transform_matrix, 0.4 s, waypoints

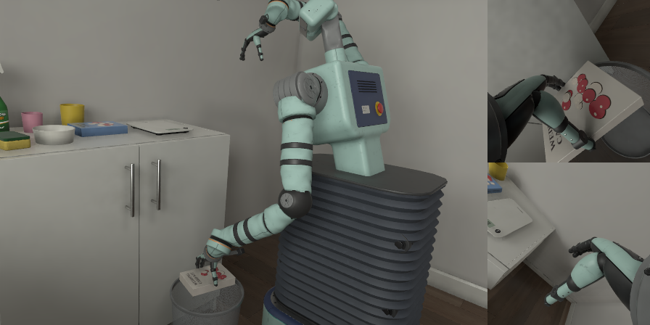R 467 36 1093, 0 0 -100, 100 0 0, 81, tips 13 -10 103, 18 89 104, 3 90 105. L 321 341 350, -1 0 -100, -97 25 1, 81, tips 13 19 99, 18 -98 98, 4 -99 100. Camera -470 1090 1039, 64 -73 -25, -73 -68 7
right matrix: 0.001 1.000 -0.002 0.467 1.000 -0.001 -0.001 0.036 -0.001 -0.002 -1.000 1.093; gripper: 0.081; thumb: 0.013 -0.010 0.103; index: 0.018 0.089 0.104; middle: 0.003 0.090 0.105
left matrix: -0.253 -0.967 -0.007 0.321 -0.967 0.253 0.005 0.341 -0.003 0.008 -1.000 0.350; gripper: 0.081; thumb: 0.013 0.019 0.099; index: 0.018 -0.098 0.098; middle: 0.004 -0.099 0.100

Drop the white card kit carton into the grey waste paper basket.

right matrix: 0.002 1.000 -0.002 0.466 1.000 -0.002 0.000 0.035 0.000 -0.002 -1.000 1.093
left matrix: -0.253 -0.967 -0.006 0.322 -0.967 0.253 0.005 0.341 -0.003 0.007 -1.000 0.352; thumb: 0.013 0.020 0.098; index: 0.018 -0.100 0.097; middle: 0.004 -0.100 0.099
